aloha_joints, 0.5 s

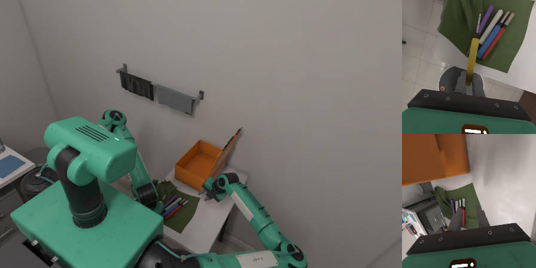R joints 65 43 -77 104 88 -65 54, 564 -101 101, 0 50 -86, 1 -86 -50, 33. L joints 91 18 -115 134 -116 80 -48, 347 46 85, 20 4 -98, 18 -98 -1, 15. Torso joints 653. Base. Camera -138 -368 1063, 72 33 -61, 49 -87 10
[1.585, 0.308, -2.007, 2.343, -2.028, 1.394, -0.844, 0.14, 1.136, 0.752, -1.337, 1.809, 1.537, -1.131, 0.945, 0.30, 0.653, 0.000, 0.000, 0.000]

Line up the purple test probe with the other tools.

[1.598, 0.405, -2.033, 2.392, -2.075, 1.346, -0.910, 0.08, 1.172, 0.675, -1.384, 1.817, 1.446, -1.191, 1.085, 0.26, 0.653, 0.000, 0.000, 0.000]
